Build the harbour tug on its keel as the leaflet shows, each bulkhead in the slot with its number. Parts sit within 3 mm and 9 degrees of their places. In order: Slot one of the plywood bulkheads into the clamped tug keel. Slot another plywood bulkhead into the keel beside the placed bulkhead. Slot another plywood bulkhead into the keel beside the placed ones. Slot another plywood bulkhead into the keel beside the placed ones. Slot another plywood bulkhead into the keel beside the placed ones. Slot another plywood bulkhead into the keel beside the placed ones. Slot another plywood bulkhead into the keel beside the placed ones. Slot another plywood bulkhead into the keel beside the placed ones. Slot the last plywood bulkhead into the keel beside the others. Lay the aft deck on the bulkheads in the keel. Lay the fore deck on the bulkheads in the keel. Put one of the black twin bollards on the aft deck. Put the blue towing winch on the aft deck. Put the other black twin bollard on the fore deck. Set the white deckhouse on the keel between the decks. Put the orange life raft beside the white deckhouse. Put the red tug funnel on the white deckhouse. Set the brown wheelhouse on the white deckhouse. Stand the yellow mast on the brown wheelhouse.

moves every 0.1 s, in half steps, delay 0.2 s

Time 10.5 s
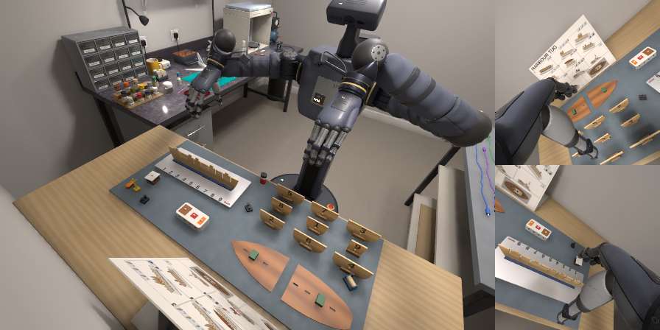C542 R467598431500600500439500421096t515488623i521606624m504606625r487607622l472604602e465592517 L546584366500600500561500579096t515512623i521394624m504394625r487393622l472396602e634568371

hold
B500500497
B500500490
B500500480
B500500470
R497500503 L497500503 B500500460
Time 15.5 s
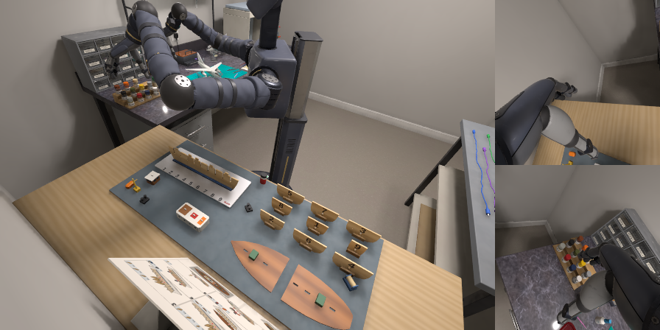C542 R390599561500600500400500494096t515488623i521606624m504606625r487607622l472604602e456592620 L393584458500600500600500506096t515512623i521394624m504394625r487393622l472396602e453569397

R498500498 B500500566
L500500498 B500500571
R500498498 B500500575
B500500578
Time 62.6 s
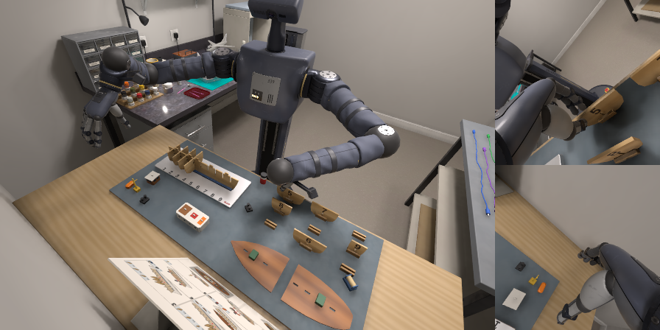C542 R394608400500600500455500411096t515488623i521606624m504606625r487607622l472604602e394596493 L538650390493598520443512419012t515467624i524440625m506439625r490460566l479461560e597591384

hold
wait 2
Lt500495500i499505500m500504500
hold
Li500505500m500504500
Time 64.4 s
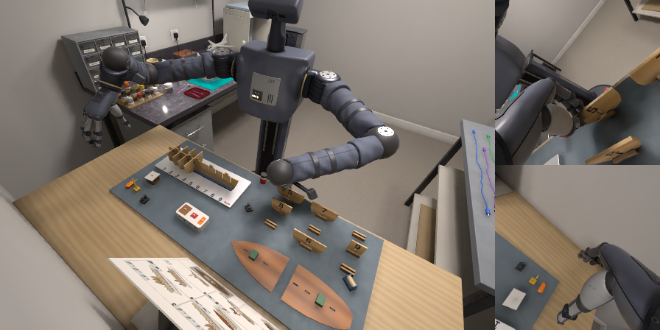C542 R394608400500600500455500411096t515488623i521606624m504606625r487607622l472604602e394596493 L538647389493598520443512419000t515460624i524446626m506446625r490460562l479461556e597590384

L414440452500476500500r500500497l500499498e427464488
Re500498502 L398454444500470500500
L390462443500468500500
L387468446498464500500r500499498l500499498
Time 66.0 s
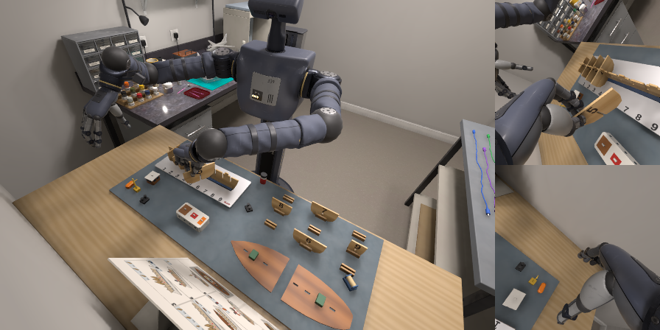C542 R394608400500600500455500411096t515488623i521606624m504606625r487607622l472604602e394596493 L458624381481598499559511420000t515461624i524447626m506446625r490458556l478458551e554579383

L501520597501468504500
L506516567502480502500
L504510536502490500500
L503504513
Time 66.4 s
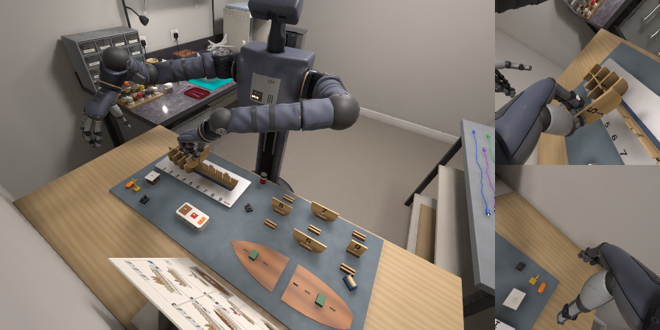C542 R394608400500600500455500411096t515488623i521606624m504606625r487607622l472604602e394596492 L455628403481598492581511443000t515461624i524447626m506446625r490458556l478458551e560567384

hold
hold
hold
L500506502500498500500
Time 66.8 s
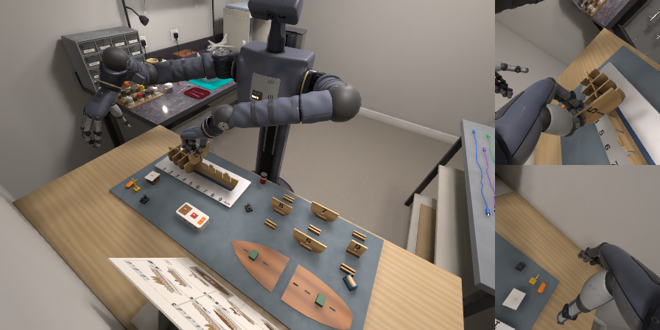C542 R394608400500600500455500411096t515488623i521606624m504606625r487607622l472604602e394596492 L456629407481598492584512447000t515461624i524447626m506446625r490458556l478458551e559564385

L498514502500494498500
L498522500
L500526500
L500528500
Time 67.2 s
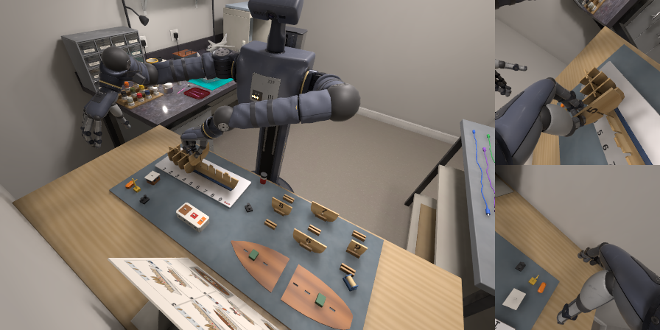C542 R394608400500600500455500411096t515488623i521606624m504606625r487607622l472604602e394596492 L456631408482598492585511449000t515461624i524447626m506446625r490458556l478458551e559563385

L500528500
L500528500e492504500
L502528500e492504500
L502532500
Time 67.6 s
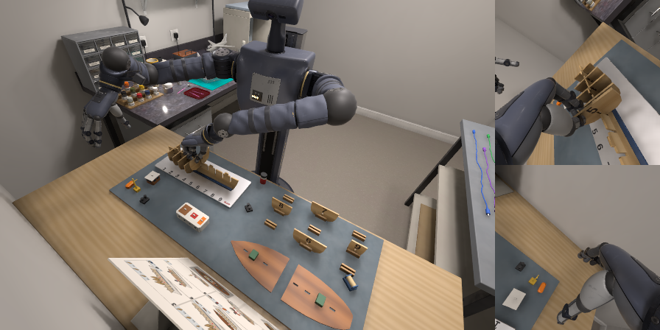C542 R394608400500600500455500411096t515488623i521606624m504606625r487607622l472604602e394596492 L455638408482598492585511449000t515461624i524447626m506446625r490458556l478458551e557566385

L502538500
L500528500
L500518502
hold
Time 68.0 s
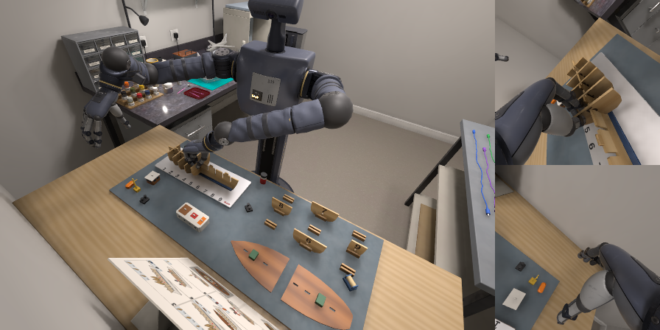C542 R394608400500600500455500411096t515488623i521606624m504606625r487607622l472604602e394596493 L456645408482598492585511449000t515461624i524447626m506446625r490458556l478458551e556568384

hold
hold
hold
Lt501493498i499504499m500503499
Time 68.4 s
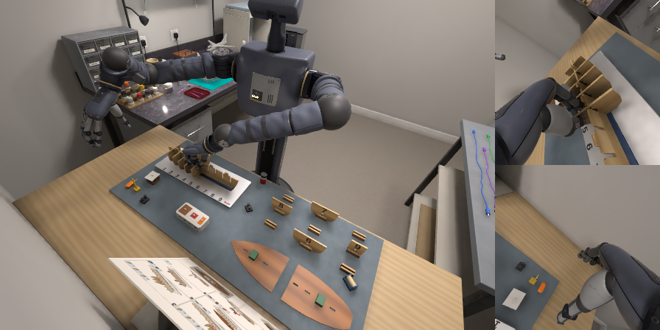C542 R394608400500600500455500411096t515488623i521606624m504606625r487607622l472604602e394596493 L456646408482598492585511449000t514461624i524447625m506446625r490458556l478458551e555570384

L502500500t500501500i500501500m500501500
Lt500502500i500499500m500498500
L500500500t500503500i500497500m500497500
Lt500502500i500496500m500496500
L500496500t500502500
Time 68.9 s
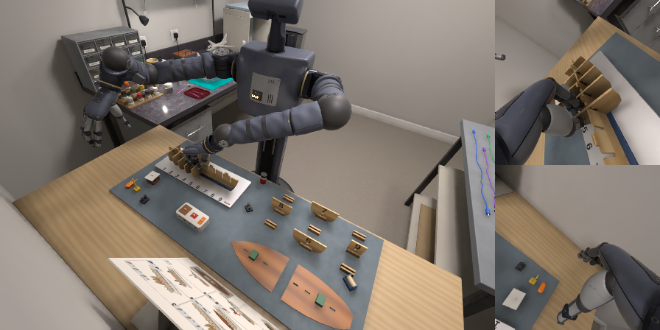C542 R394608400500600500455500411096t515488623i521606624m504606625r487607622l472604602e394596493 L456646408482598492585511449002t514463624i524446626m506445625r490458556l478458551e555570384

L500480500i500497500r500502502l500501501
L505462497500498500500t501501500r500502506l501502505
L529454480500488500500r500500505l500502504
L556456459500476500500r500500504l501502504e557430511
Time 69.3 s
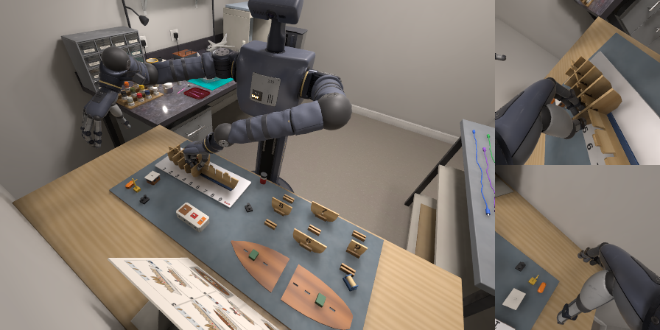C542 R394608400500600500455500411096t515488623i521606624m504606625r487607622l472604602e394596493 L456644408482598492585511449008t514465624i524442626m506442625r490458556l478458551e555569384

L583470441500464500500r500500502l500501504
L597484432500458500500r500500502l501501504
L600492430500456500500r500500502l500499503e575432529
L597498432500458500500r500500502l501500502e580464520
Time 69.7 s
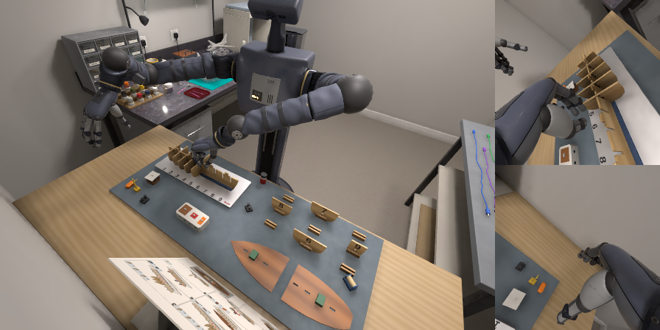C542 R394608400500600500455500411096t515488623i521606624m504606625r487607622l472604602e394596493 L467636400484598489592511464008t515465624i524441626m506442625r490459562l478461556e567555387

L597504432500458498500r500500502e609520500
L601506426500456498500r500500502e636574487
L605508423500454500500e643602495
L605508423498454500500e628598512
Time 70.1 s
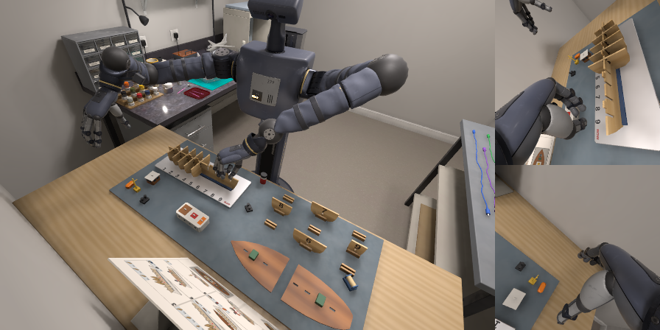C542 R394608400500600500455500411096t515488623i521606624m504606625r487607622l472604602e394596492 L489635385488598484599512494009t515465624i524441626m506442625r490459564l479461559e587549391

L605508425498454500500e605574527
L603508425498454498500e589560534
L601512424500454498500
L603516425500454500500
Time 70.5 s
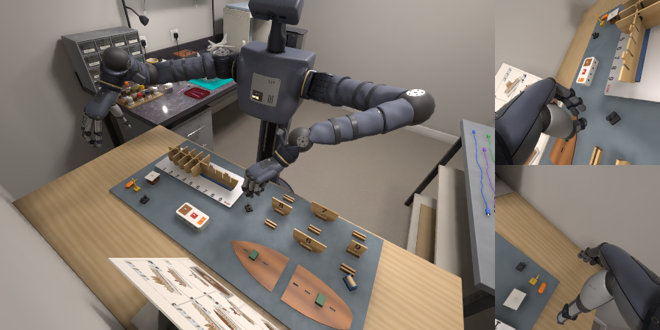C542 R395608400500600500455500411096t515488623i521606624m504606625r487607622l472604602e394596492 L512637368493598481595512529009t515465624i524441626m506442625r490459566l479461560e614569393

L603516425498456500500
L603516425498456500500
L596518429498458498500
L588520436500460498500
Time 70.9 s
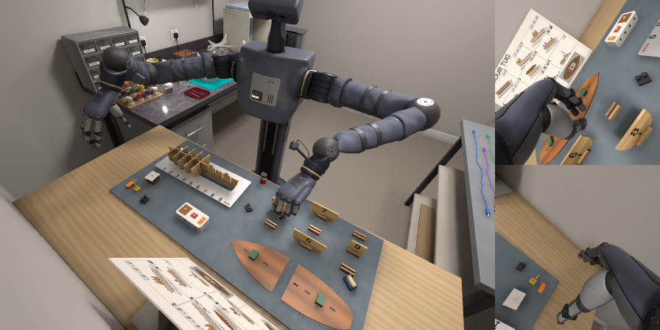C542 R394608400500600500455500411096t515488623i521606624m504606625r487607622l472604602e394596493 L535640352500598480580512559009t515465624i524441626m506442625r490459566l479461560e629578402

L566516451500470500500e513506513
L542510468498480500500e508498508
L520504484
hold
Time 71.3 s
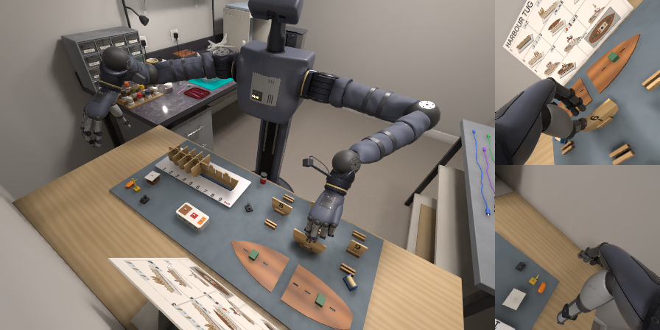C542 R394608400500600500455500411096t515488623i521606624m504606625r487607622l472604602e394596493 L555644338506598481559512580009t515465624i524441626m506442625r490459566l479461560e635581407

L500500500
hold
L500502500t500502500i500498500m500498500
L500516502
L500534502m500498500
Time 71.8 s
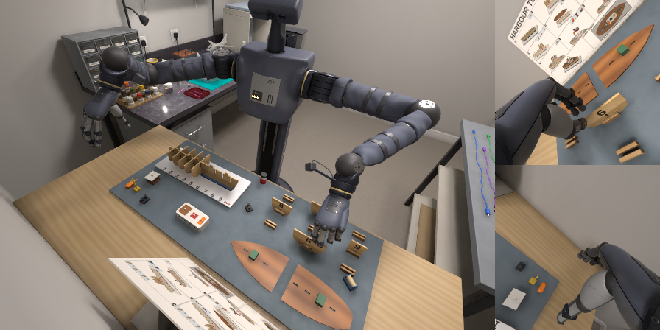C542 R394608400500600500455500411096t515488623i521606624m504606625r487607622l472604602e394596492 L557645337507598480557512581009t515465624i524441626m506442625r490459566l479461560e635581407

L500534500500500498500
L500522498
L500510500
hold
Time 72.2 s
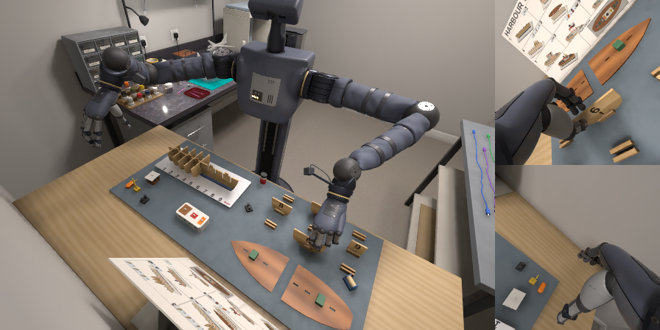C542 R394608400500600500455500411096t515488623i521606624m504606625r487607622l472604602e394596492 L557650337508598481557512581012t515467624i524439626m506439625r490459566l479461560e634582406

hold
hold
Lt500495500i500506500m500505500
hold
Lt500495500i500507499m500505500
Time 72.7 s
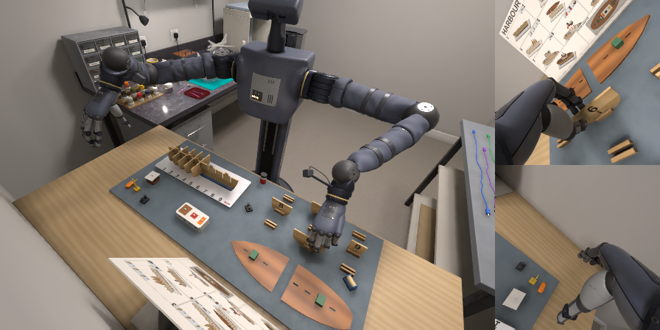C542 R394608400500600500455500411096t515488623i521606624m504606625r487607622l472604602e394596492 L557651337508598481557511581013t515467624i524439626m506439625r490459566l479461560e633582406

Lt500495500i500507499m500505500
Lt500495500m500505500
Lt500498499i499501499m500501499
Lt501492497i498503498m500502498r500500499l500500499
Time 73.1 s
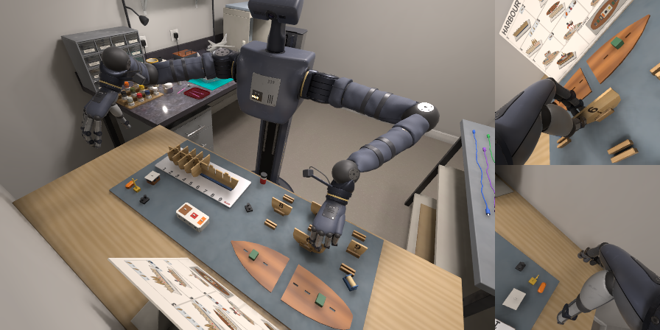C542 R394608400500600500455500411096t515488623i521606624m504606625r487607622l472604602e394596492 L557651337508598481557511581002t515463625i524446626m506445625r490459566l479461560e633582406

Lt502487495i498505498m500504497r500500497l500500497
L500494500t502485494i498507497m499506497l501500497
L500476500t502487495r500500497
L493456505500502500500t501487495i498508497r500500497l501499497
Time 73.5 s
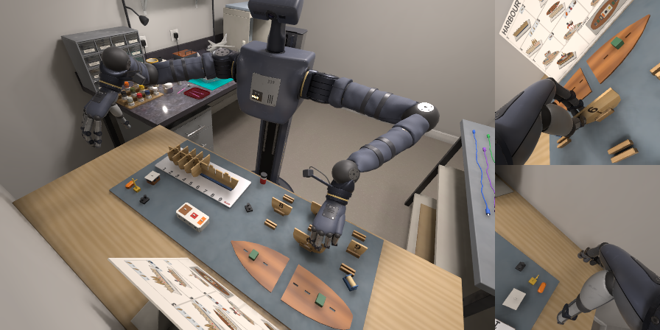C542 R394608400500600500455500411096t515488623i521606624m504606625r487607622l472604602e394596492 L557651337508598481557511581000t515461624i524446625m507446625r490459565l479461559e633582406

L475438519500512500500
L451432536500522500500m500506497r500500497
L427438553500534500500r500499497l500500498
L411450566500542500500
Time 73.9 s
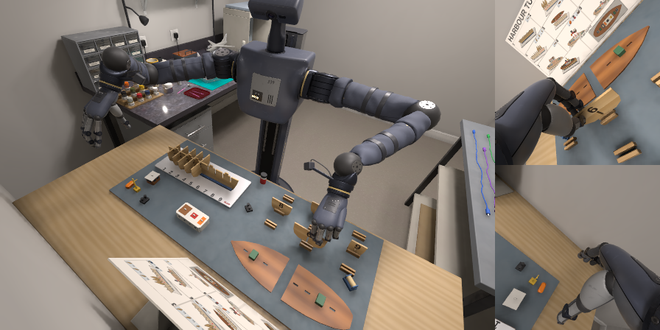C542 R394608400500600500455500411096t515488623i521606624m504606625r487607622l472604602e394596492 L555643338507598480560512579000t514460624i523446625m506446625r490459561l479460555e634581407

L404458571500546500500r500499497l500500498
L402466572502548500500e463468471
L402472572502548500500
L402474572500548500500r499499499l500499499
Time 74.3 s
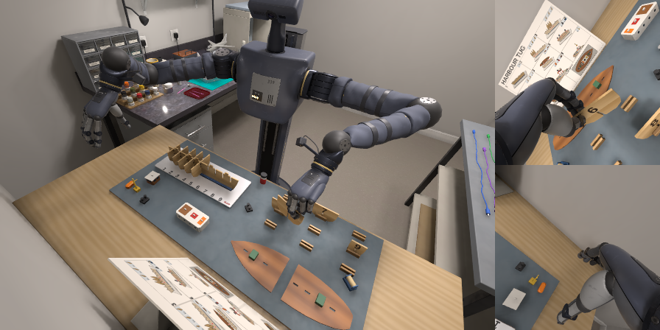C542 R394608400500600500455500411096t515488623i521606624m504606625r487607622l472604602e394596492 L536631351501598478580512559000t514461624i523447625m506446625r490459558l479460553e630577403

L399478574500548500500
L399480574502548502500e430470464
L400484572502548502500e426472465
L400486572500548502500r500499499l500499499e415476467
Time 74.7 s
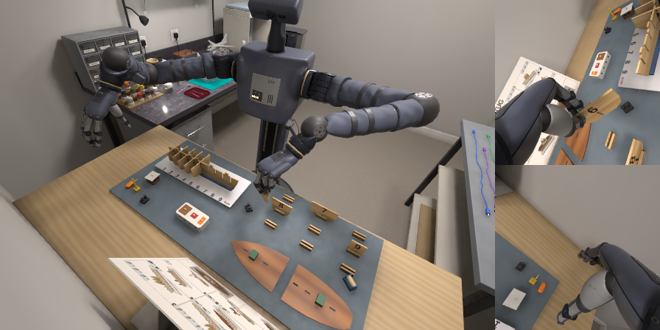C542 R394608400500600500455500411096t515488623i521606624m504606625r487607622l472604602e394596492 L511625369493598480597511522000t514461624i523447625m506446625r490458556l478459552e615569393

L399492574502548500500
L399496574502548500500
L398502571500548502500
L402510570500546502500e397522477
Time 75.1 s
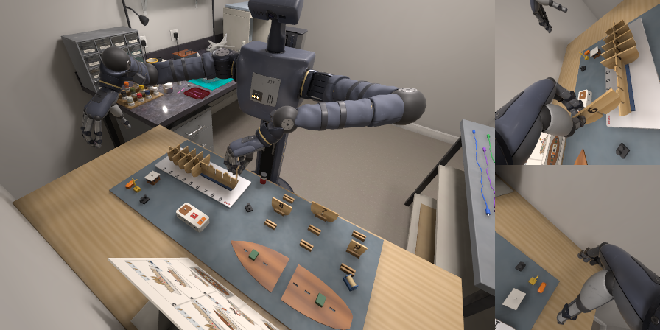C542 R394608400500600500455500411096t515488623i521606624m504606625r487607622l472604602e394596492 L492622383487598483599511490000t514461624i523447625m506446625r490457556l478458551e600565388

L412520564502542502500e401528484
L427526553502536502500
L453528535500524502500
L478522518500512502500
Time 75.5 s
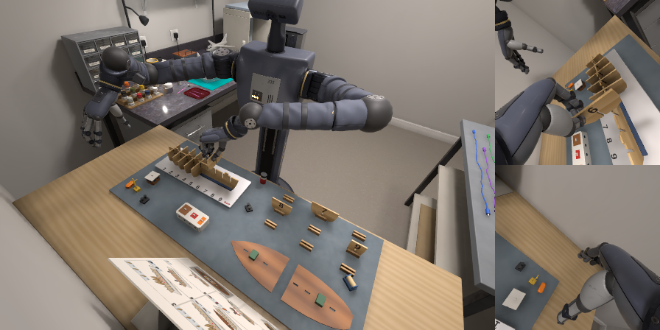C542 R394608400500600500455500411096t515488623i521606624m504606625r487607622l472604602e394596492 L468625400482598490588512454000t514461624i523447625m506446625r490457555l478458551e573572382

L493512505
hold
hold
hold
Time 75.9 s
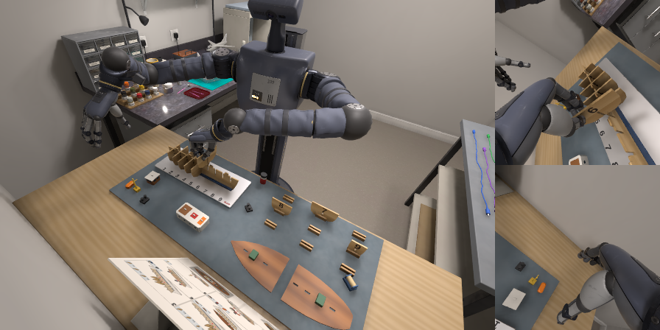C542 R394608400500600500455500411096t515488623i521606624m504606625r487607622l472604602e394596493 L463629403480598491584512447000t514461624i523447625m506446625r490457555l478458551e569575381

hold
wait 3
L500506498501496496500
L500512498504494493500
L500520500
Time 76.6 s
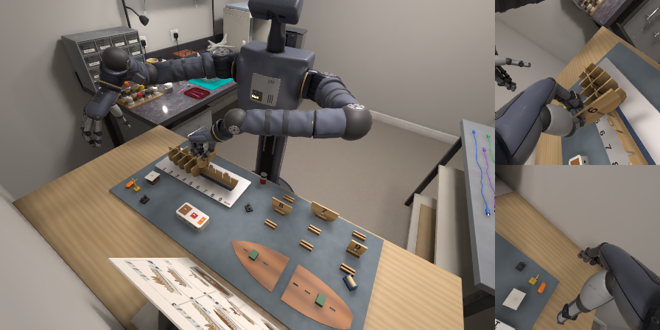C542 R394608400500600500455500411096t515488623i521606624m504606625r487607622l472604602e394596493 L463629403480598491584512447000t514461624i523447625m506446625r490457555l478458551e569575381

L500528500
L500530500
L500528500e492506500
L500526500e494502501
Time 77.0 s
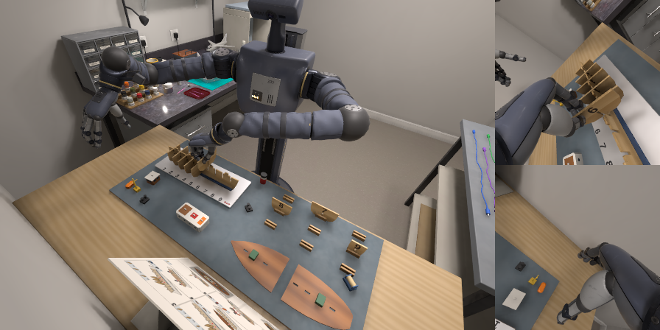C542 R394608400500600500455500411096t515488623i521606624m504606625r487607622l472604602e394596493 L463634403484598493586510449000t514461624i523447625m506446625r490457555l478458551e568576381

L500526500e496510499
L500532500
L502538500
L502530500
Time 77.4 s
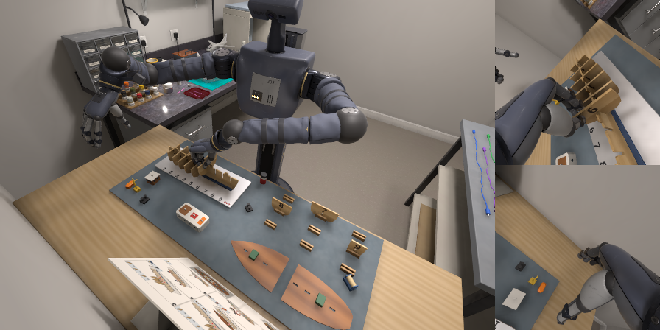C542 R394608400500600500455500411096t515488623i521606624m504606625r487607622l472604602e394596492 L463640403483598493586511449000t514461624i523447625m506446625r490457555l478458551e567578381

L500518500
hold
L502502500
hold
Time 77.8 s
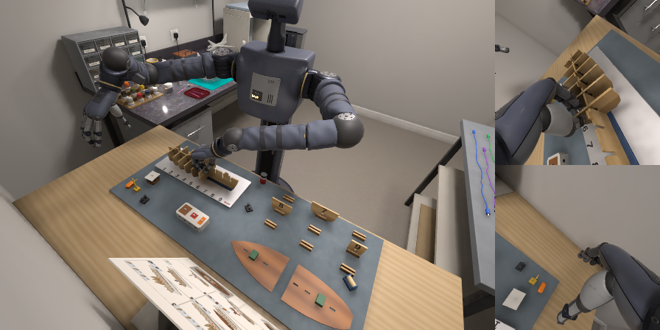C542 R394608400500600500455500411096t515488623i521606624m504606625r487607622l472604602e394596493 L463646403483598493586511449000t514461624i523447626m506446625r490457555l478458551e567581381

hold
L500500500t501491497i499506498m500504498
L500498500t500497499i500502499m500502499
Lt500501500i500499500m500499500
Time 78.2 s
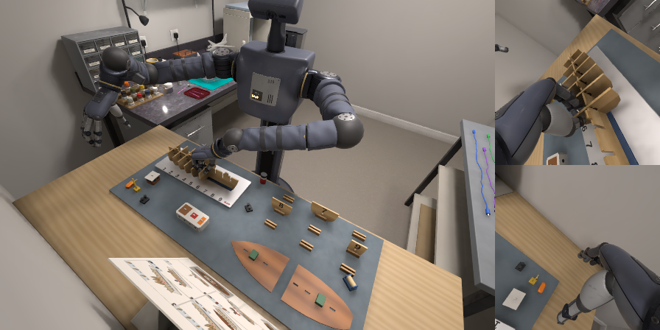C542 R394608400500600500455500411096t515488623i521606624m504606625r487607622l472604602e394596493 L463646403483598493586511449000t514460624i523447626m506446625r490457555l478458551e567582381

Lt500502500i500498500m500498500
Lt500503500i500497500m500496500
L502496500t500504500i500496500m500496500
L502482500i500495500m500496500
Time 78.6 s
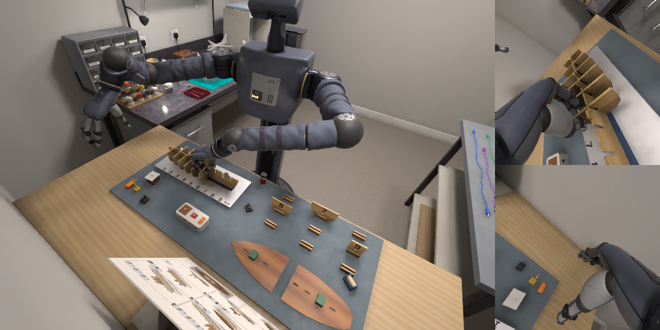C542 R394608400500600500455500411096t515488623i521606624m504606625r487607622l472604602e394596493 L463646403483598493586511449002t514462624i524445626m506445625r490457555l478458551e567582381

L505464497r500501502l500501501
L531452480500494500500r500502506l501502505
L562452463500488500500t501501500m500499500r500502505l500502504e569470501
L587466448500482500500r500502507l501501506e597472505
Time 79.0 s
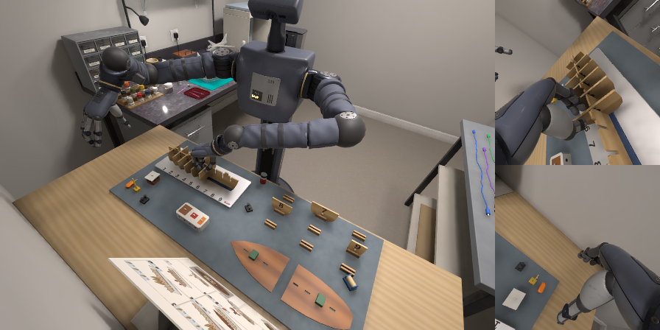C542 R394608400500600500455500411096t515488623i521606624m504606625r487607622l472604602e394596493 L464642403483598492586511449011t514466624i524440626m506440625r490457556l478458551e568580381

L606484440500476500500e612484513
L612496439500472500500r500500505l501500504e622494521
L613502443500468500500r500500502e620500531
L614506448500464498500e614500540
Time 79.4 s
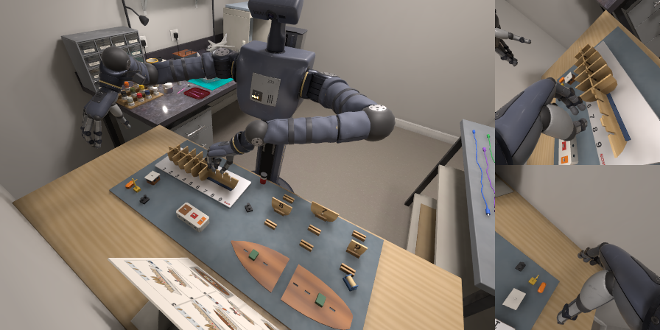C542 R394608400500600500455500411096t515488623i521606624m504606625r487607622l472604602e394596493 L481635392484598490592511461012t515467624i524439626m506439625r490460564l478461557e588575382

L616508450500462498500
L617508454498460500500
L620510457498456500500
L619512461500452498500
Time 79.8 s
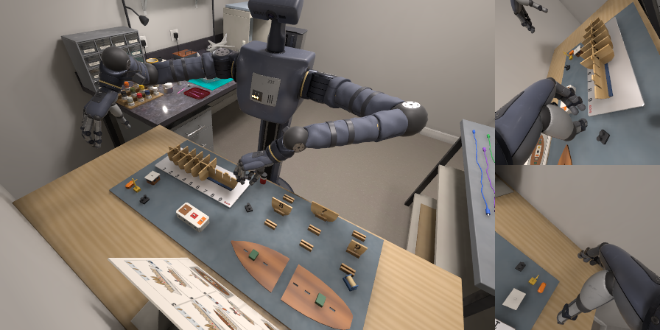C542 R394608400500600500455500411096t515488623i521606624m504606625r487607622l472604602e394596493 L510636379487598486599511490012t515467624i524439626m506439625r490460566l479461559e620577395

L618514465500450498500
L620516467498446500500
L621516472498442500500
L622516476498440498500
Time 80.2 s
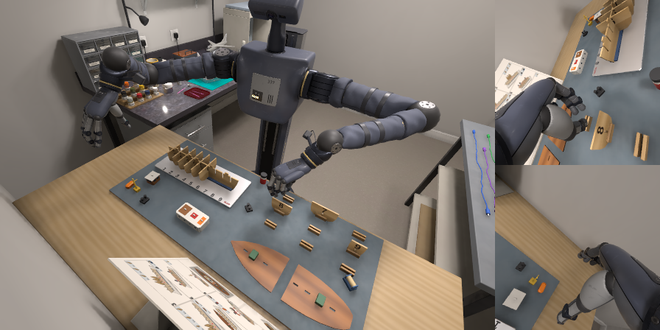C542 R394608400500600500455500411096t515488623i521606624m504606625r487607622l472604602e394596493 L533638372493598482597511522012t515467624i524439626m506439625r490460566l479461559e636582408

L620518478498440498500
L609516481498442498500e535534580
L591516486498450498500
L564510490500464498500
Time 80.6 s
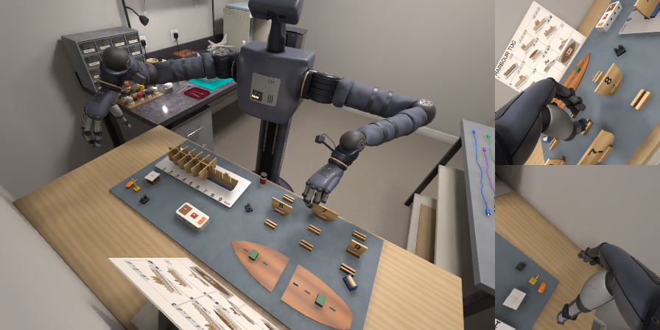C542 R394608400500600500455500411096t515488623i521606624m504606625r487607622l472604602e394596493 L563642366502598480575512566012t515467624i524439626m506439625r490460566l479461559e651592433

L540508497500478498500
L517504498498490500500
hold
L500500500500500498500
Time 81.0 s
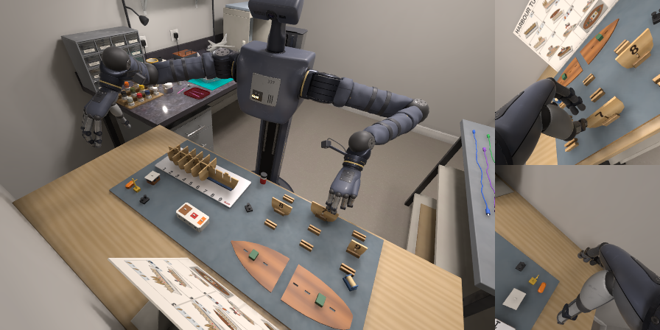C542 R394608400500600500455500411096t515488623i521606624m504606625r487607622l472604602e394596492 L576645365507598480557512581012t515467624i524439626m506439625r490460566l479461559e653594440

hold
L498498500
L498502500
L498518502
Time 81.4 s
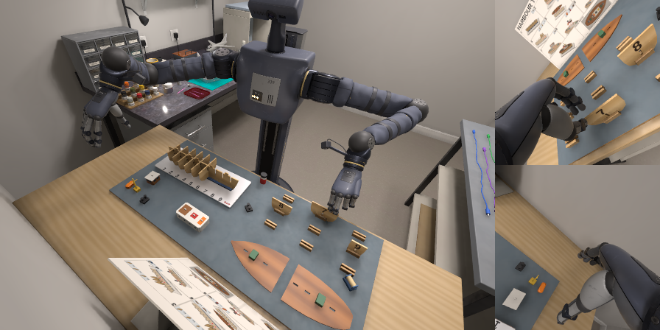C542 R394608400500600500455500411096t515488623i521606624m504606625r487607622l472604602e394596492 L576645365508598480557512582012t515467624i524439626m506439625r490460566l479461559e653594439

L500534502
L500532500
L500520500
hold
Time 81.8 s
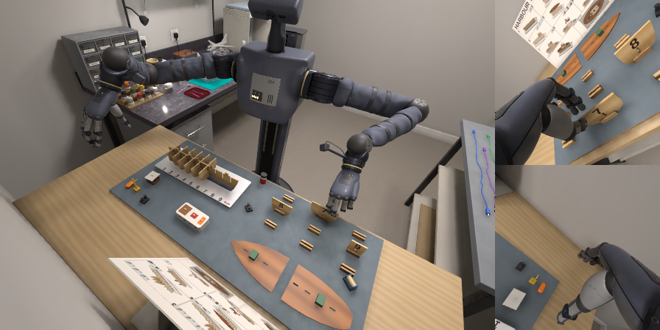C542 R394608400500600500455500411096t515488623i521606624m504606625r487607622l472604602e394596492 L576648365508598480557511582012t515467624i524439626m506439625r490460566l479461559e653594438

hold
L500500500
hold
Lt500497500i500505499m500503500
Lt500496500i500506499m500504500
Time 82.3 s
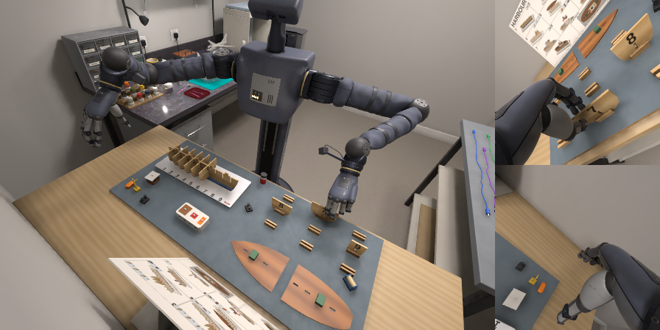C542 R394608400500600500455500411096t515488623i521606624m504606625r487607622l472604602e394596492 L576651365508598480557512582012t515467624i524439626m506439625r490460566l479461559e653593438

Li500505500m500504500
Lt500496500i500504500m500504500
Lt500497500i500504500m500504500
Lt500496500i500505500m500504500
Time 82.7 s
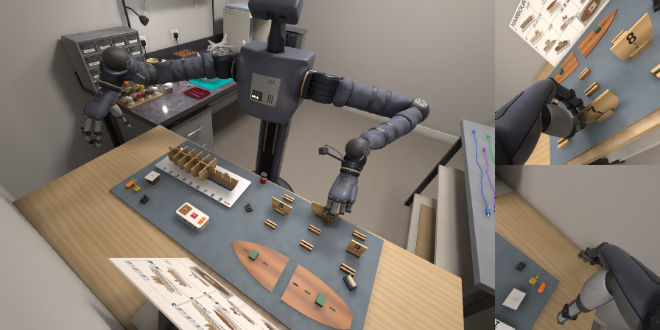C542 R394608400500600500455500411096t515488623i521606624m504606625r487607622l472604602e394596492 L576651365508598480557512582004t515463624i524445625m506443625r490460566l479461559e653593438

Lt500501500i499500500m500505500
Lt500495498i499502499m500501499
Lt501489496i499504498m500503498r500499498l500500498
Lt502484494i499506497m499504497r500500497
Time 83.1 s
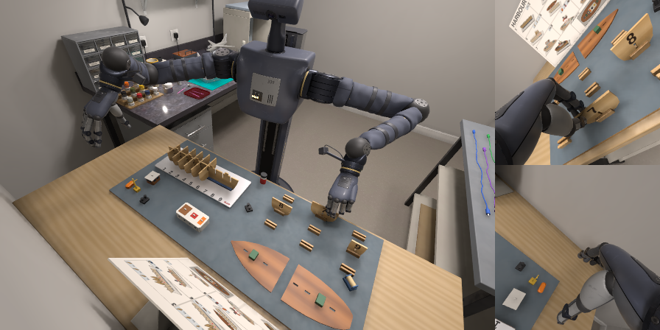C542 R394608400500600500455500411096t515488623i521606624m504606625r487607622l472604602e394596492 L576651365508598480557512582001t515464625i523447626m506447626r490460566l479461559e652593438

L500496500l501500497
L500480500t501487495i498507497m499506497r500500497
L495460503500502502500t501487496r500500497l501499498
L473440510500512502500l500500498
